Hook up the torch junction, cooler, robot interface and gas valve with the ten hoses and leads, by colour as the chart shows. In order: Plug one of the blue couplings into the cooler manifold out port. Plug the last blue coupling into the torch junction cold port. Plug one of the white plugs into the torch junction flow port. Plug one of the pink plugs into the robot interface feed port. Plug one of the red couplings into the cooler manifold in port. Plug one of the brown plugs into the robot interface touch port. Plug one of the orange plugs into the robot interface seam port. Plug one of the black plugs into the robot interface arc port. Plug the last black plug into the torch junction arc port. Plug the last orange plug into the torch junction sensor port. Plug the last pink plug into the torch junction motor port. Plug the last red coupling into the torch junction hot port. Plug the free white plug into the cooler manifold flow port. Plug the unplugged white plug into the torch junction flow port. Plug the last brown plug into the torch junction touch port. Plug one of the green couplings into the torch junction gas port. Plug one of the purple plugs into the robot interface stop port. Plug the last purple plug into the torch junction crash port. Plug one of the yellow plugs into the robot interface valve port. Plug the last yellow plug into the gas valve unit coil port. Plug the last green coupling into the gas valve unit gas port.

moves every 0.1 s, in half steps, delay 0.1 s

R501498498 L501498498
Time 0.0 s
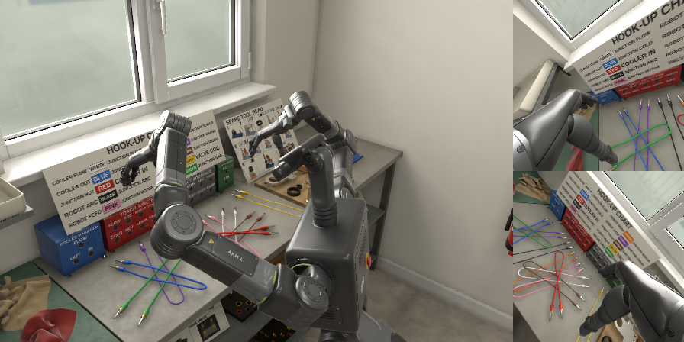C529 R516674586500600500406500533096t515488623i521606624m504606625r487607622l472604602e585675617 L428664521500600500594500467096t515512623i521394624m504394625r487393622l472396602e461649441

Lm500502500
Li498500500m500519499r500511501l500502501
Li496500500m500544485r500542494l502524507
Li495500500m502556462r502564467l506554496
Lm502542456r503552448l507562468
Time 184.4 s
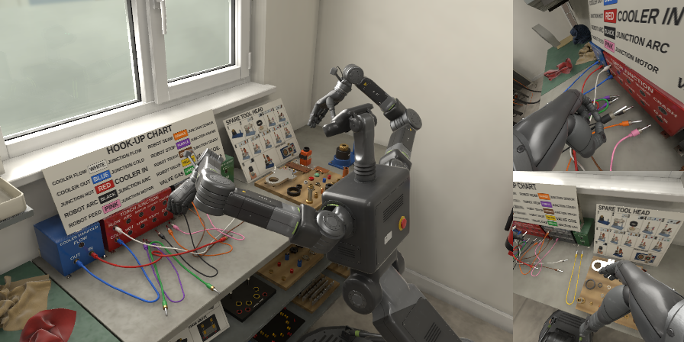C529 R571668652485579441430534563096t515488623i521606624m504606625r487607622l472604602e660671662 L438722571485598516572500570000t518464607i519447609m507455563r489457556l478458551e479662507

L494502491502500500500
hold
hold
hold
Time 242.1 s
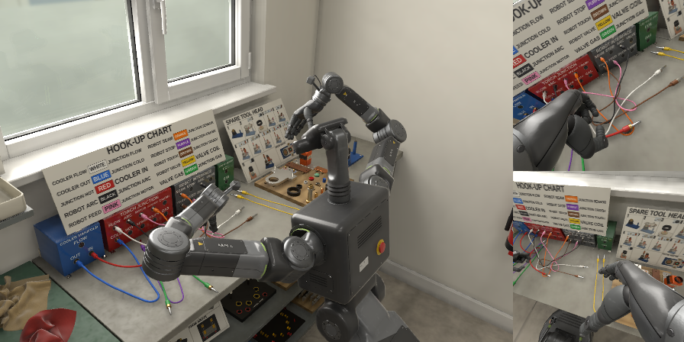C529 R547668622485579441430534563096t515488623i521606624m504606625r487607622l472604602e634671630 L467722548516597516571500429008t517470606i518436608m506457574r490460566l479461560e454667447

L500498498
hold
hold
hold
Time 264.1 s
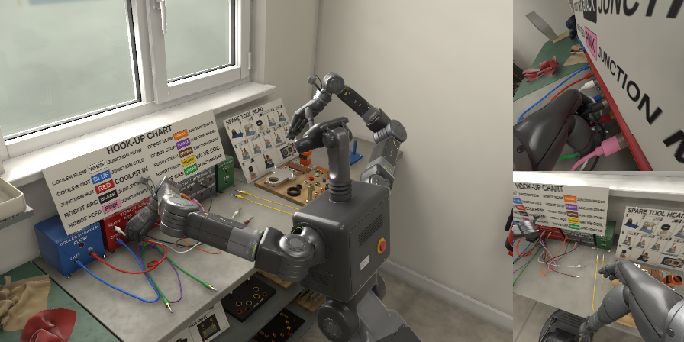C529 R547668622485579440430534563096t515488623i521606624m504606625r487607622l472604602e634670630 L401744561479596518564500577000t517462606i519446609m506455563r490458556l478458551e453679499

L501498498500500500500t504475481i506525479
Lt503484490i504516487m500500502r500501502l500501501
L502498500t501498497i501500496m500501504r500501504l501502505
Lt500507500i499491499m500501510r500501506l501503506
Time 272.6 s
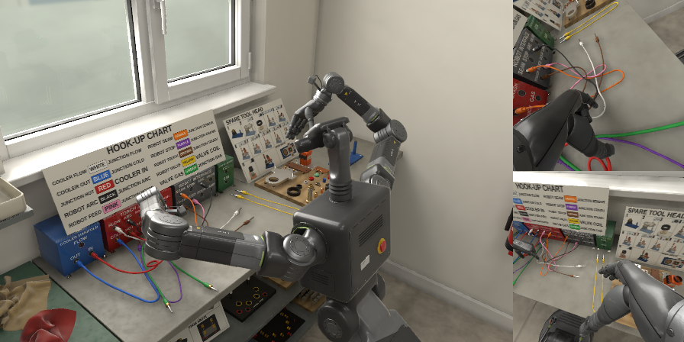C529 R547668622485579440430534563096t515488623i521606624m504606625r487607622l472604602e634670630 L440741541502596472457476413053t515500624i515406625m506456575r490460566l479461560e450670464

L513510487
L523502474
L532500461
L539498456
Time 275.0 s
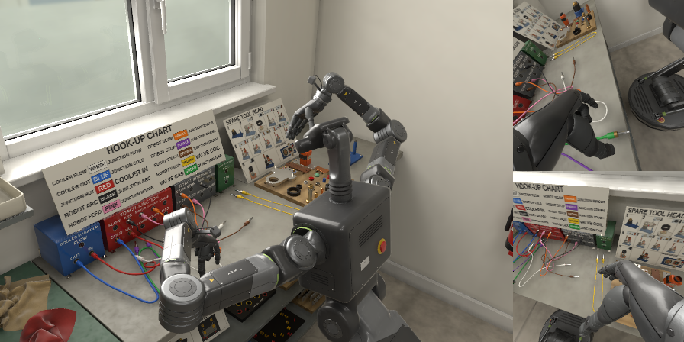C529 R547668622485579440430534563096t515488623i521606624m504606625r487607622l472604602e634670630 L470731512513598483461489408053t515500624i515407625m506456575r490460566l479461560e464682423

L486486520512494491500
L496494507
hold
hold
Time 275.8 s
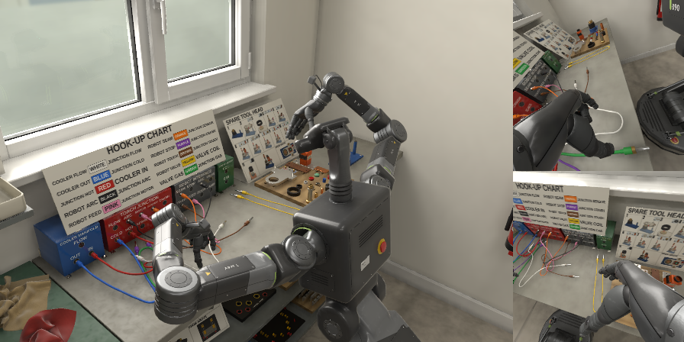C529 R547668622485579441430534563096t515488623i521606624m504606625r487607622l472604602e633670630 L468728521521597491461500408048t515497624i515411624m506456575r490460566l479461560e461679429

L519488604500538500500i501509489
L518494584500532500500t501490490i502510495
L512504549502522500500t500490496i501510499
L506514517502516500500t501490499i501510500
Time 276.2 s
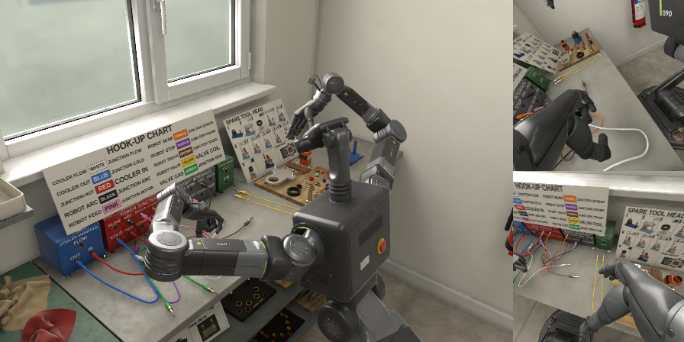C529 R547668623485579440430534563096t515488623i521606624m504606625r487607622l472604602e633670630 L471726540518597486440499420027t516483608i516426608m506456575r490460566l479461560e452672452

L500520500502510500500t501491500i500505500
L500520498500508500500t501496500i500501500
L500522498500506500500t500499498i501506497m500500498r500499499l500499499
L500522498500508500500t499504500i500502500m500500499r500499500
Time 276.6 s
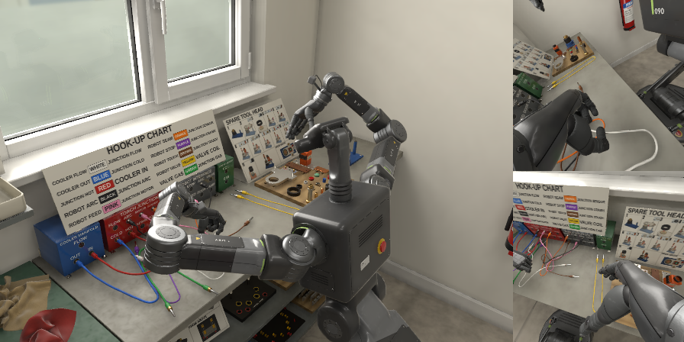C529 R547668622485579441430534563096t515488623i521606624m504606625r487607622l472604602e634670630 L471729542517597485434500425012t517472607i517434608m506456575r490460566l479461560e451673457

L501522498500508502500t500499500
L501520498500508502500t500497500i500502500
L501520498500508500500t501486495i502512494m500500498r500500498l501500498
L500522498500508500500t500498500i500499500m500500501r500501501l500500501
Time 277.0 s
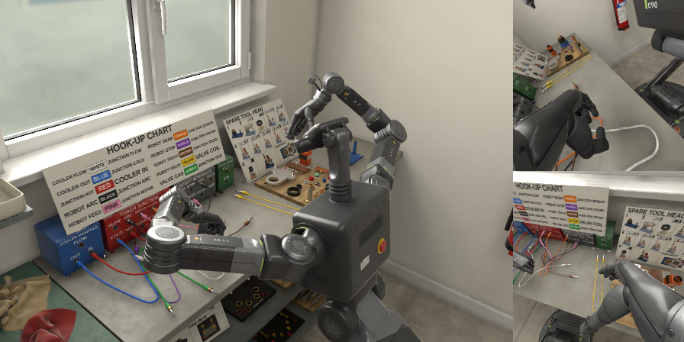C529 R547668622485579440430534563096t515488623i521606624m504606625r487607622l472604602e634670630 L471734542516597484430500429010t517472606i518436607m506456574r490459566l478461559e450675459

L501522498500508500500i499496502
L500522498500508500500
L502520500500508500500
L502522500502508500500
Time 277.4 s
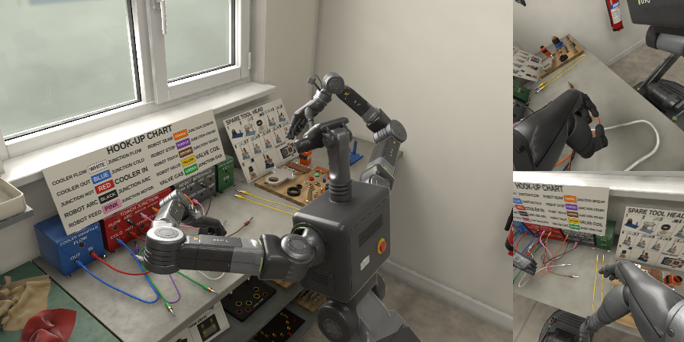C529 R547668622485579440430534563096t515488623i521606624m504606625r487607622l472604602e634670630 L471738542515597483426500433008t517469606i518436607m506456574r490460566l478461560e449677461

L501522498
L500526498500504500500
L500526498e498504511
L500526498
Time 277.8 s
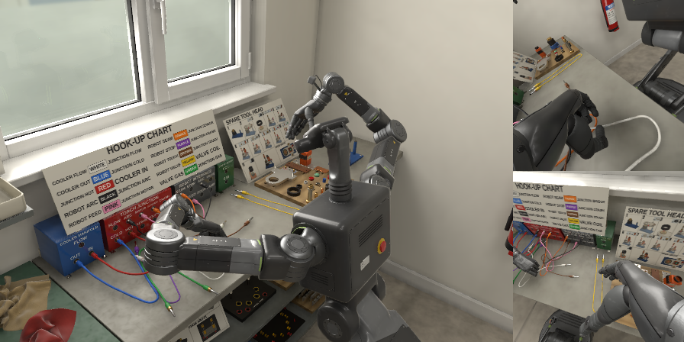C529 R547668622485579440430534563096t515488623i521606624m504606625r487607622l472604602e634670630 L471743542515597483423500436009t517470606i518436608m506456574r490460566l478461560e449679463

L501520498
L501514498
hold
L500502498
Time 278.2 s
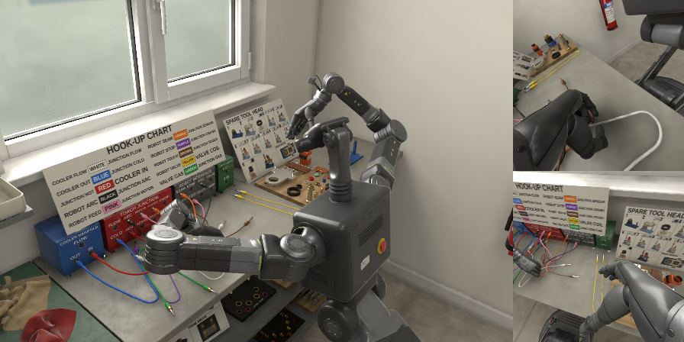C529 R547668622485579440430534563096t515488623i521606624m504606625r487607622l472604602e634670630 L471748542515597482423500436009t517470606i518436608m506456575r490460566l478461560e448680464

hold
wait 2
Lt500497500i500503500
Lt500495500i500505500
hold
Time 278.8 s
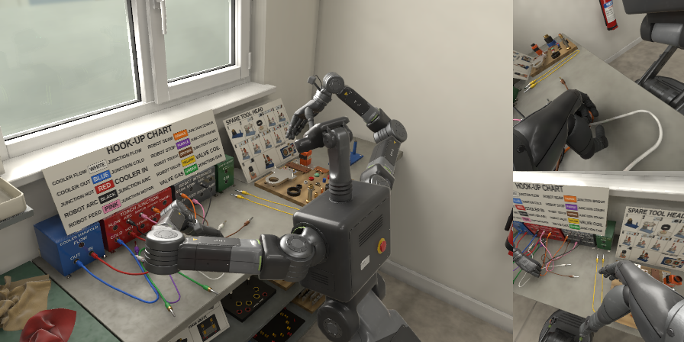C529 R547668622485579440430534563096t515488623i521606624m504606625r487607622l472604602e634670630 L471748542514597482423500436008t517470606i518436608m506456574r490460566l478461560e448681464

Li501505500
Li501505500
Lt500499500i500505500
Lt500498500i500505500
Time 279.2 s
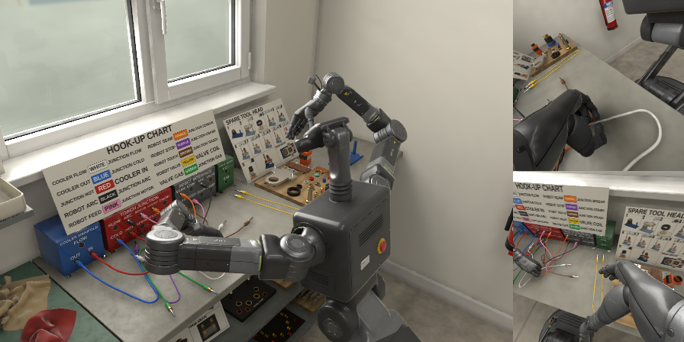C529 R547668622485579440430534563096t515488623i521606624m504606625r487607622l472604602e634670630 L471748542514597482423500436000t517465606i519442608m506456574r490460566l478461560e448681464

Lt500497500i500505500
Li501505499
Lt500497500i501505499
Lt500495500i501506498
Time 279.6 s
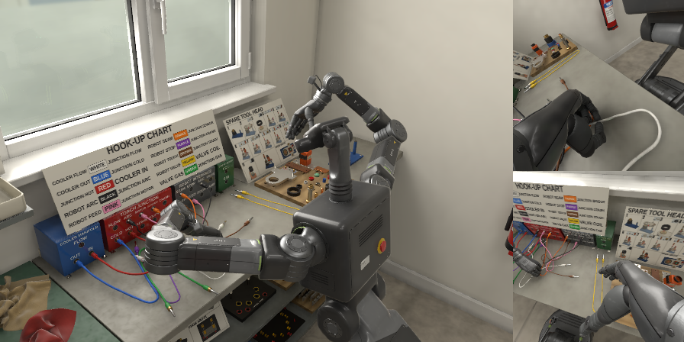C529 R547668622485579440430534563096t515488623i521606624m504606625r487607622l472604602e634670630 L471748542514597482423500436000t517463607i519447609m506456574r490460566l478461560e448681464

Lt500495499
Lt501494497i501506496m500500499r500500499l501500499
Lt502484489i503516488m500500497r500500497l501500498
Lt504476481i506523479l501500497
Lt504474479i506524477m500500497r500500497
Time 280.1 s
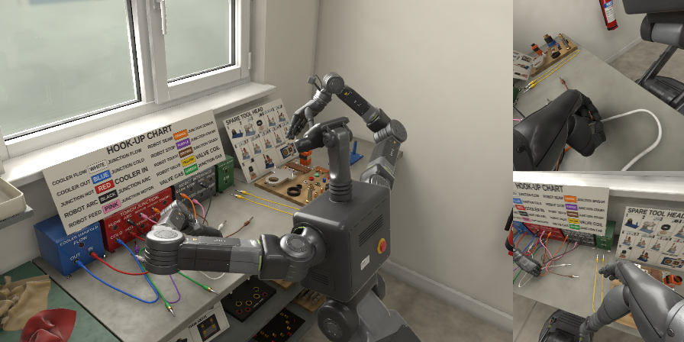C529 R547668622485579440430534563096t515488623i521606624m504606625r487607622l472604602e634670630 L471748542514597482423500436000t518462607i519448609m507456573r490460565l479461559e448681464

Lm500500497r500500497l500500497
Lm500500497r500500497
Lt504475481i506524479m500500497r500500497l500500498
Lm500500497r500500497l500499498
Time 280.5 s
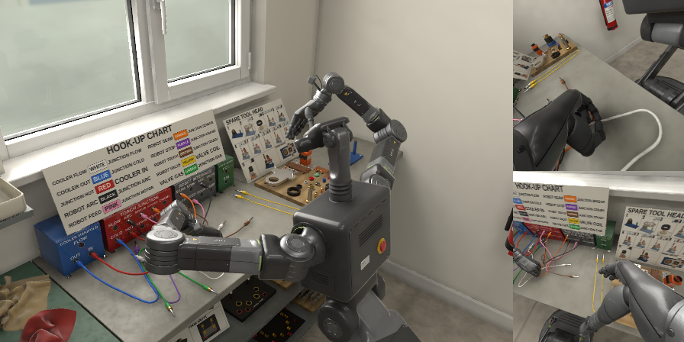C529 R547668622485579440430534563096t515488623i521606624m504606625r487607622l472604602e634670630 L471748542514597482423500436000t518460606i519449608m507456569r491460562l479460556e448681464

Lm500500497l500499498
Lt504475480m500500497r500499497l500499498
Lm500500497l500499498
L502496491l500499498
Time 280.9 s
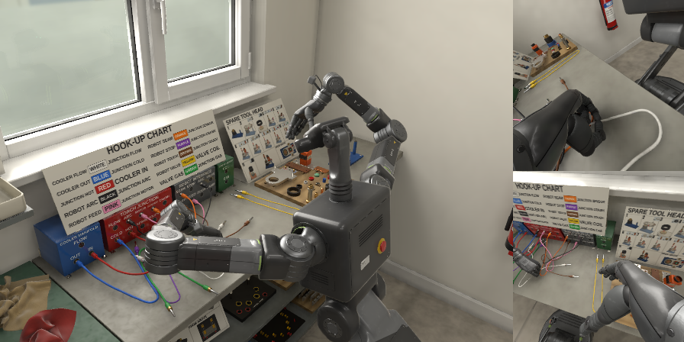C529 R547668622485579440430534563096t515488623i521606624m504606625r487607622l472604602e634670630 L471748542514597482423500436000t518460606i519449608m507456566r491460559l479459553e448681464

L502494483500502500500m500499498r499499499
L503492468500504500500
L504490458500506500500r499499499
L506490449500508500500r500498499
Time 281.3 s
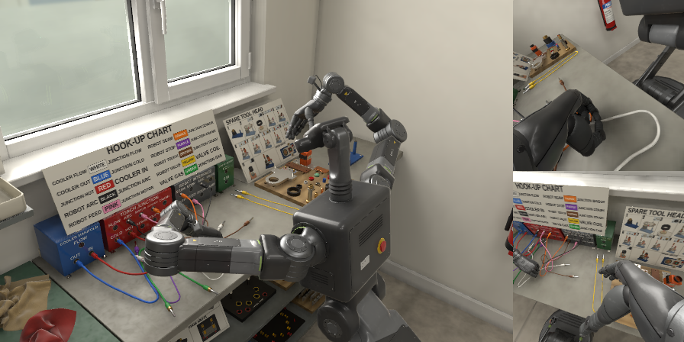C529 R547668623485579440430534563096t515488623i521606624m504606625r487607622l472604602e634670630 L471747540514597482422500437000t518460606i519449608m507455563r490459557l478458551e449680462

L505490445500510500500
L503490446500508500500
L501488446500508500500
L500488449500506500500
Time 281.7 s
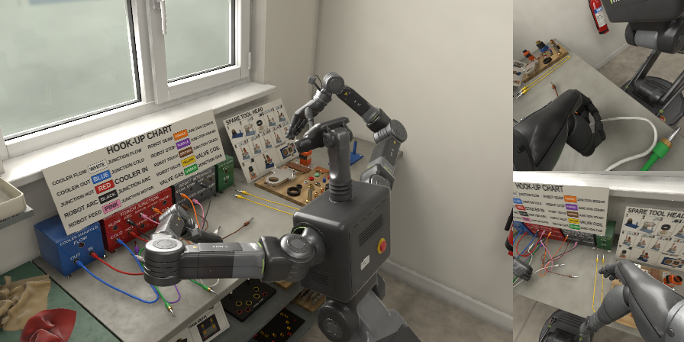C529 R547668622485579440430534563096t515488623i521606624m504606625r487607622l472604602e634670630 L472746530513597482419500442000t518460606i519449608m507455563r490457556l478458551e450680453

L498490449500506500500
L496492450
L494492450500504498500
L496492450500504498500
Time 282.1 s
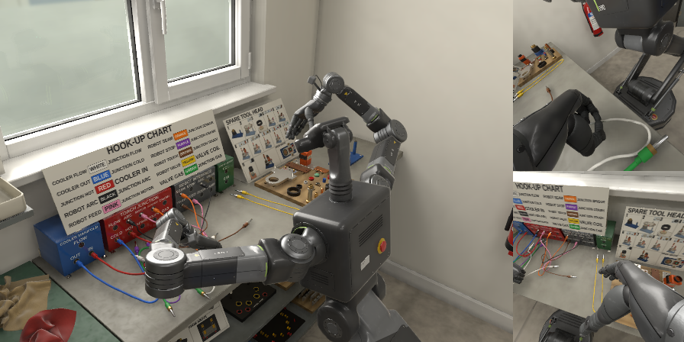C529 R547668622485579440430534563096t515488623i521606624m504606625r487607622l472604602e634670630 L472744521512598481417500445000t518460606i519449608m507455563r490457556l478458551e453681444

L496492456500504500500
L498492466498504500500
L498494476
L499496486
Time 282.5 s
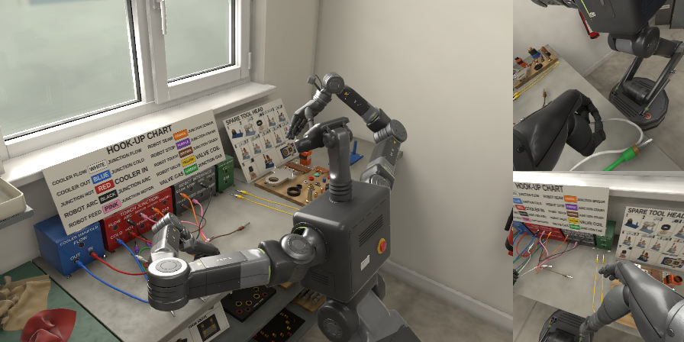C529 R547668622485579440430534563096t515488623i521606624m504606625r487607622l472604602e634670630 L471743512512597481415500447000t518460606i519449608m507455563r490457556l478458551e456682437

L501498494
hold
hold
hold
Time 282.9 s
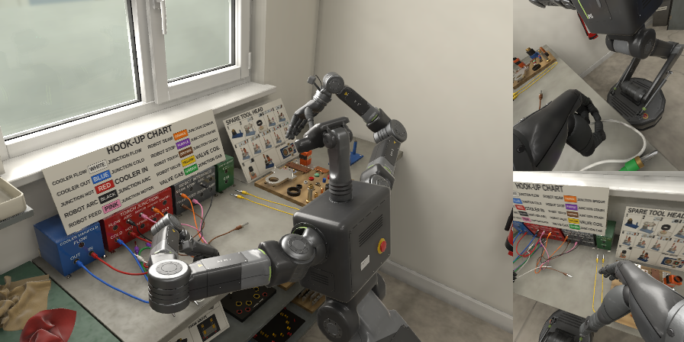C529 R547668622485579440430534563096t515488623i521606624m504606625r487607622l472604602e634670630 L471743510512597480415500447000t518460606i519449608m507455563r490457556l478458551e456683436

hold
hold
hold
hold
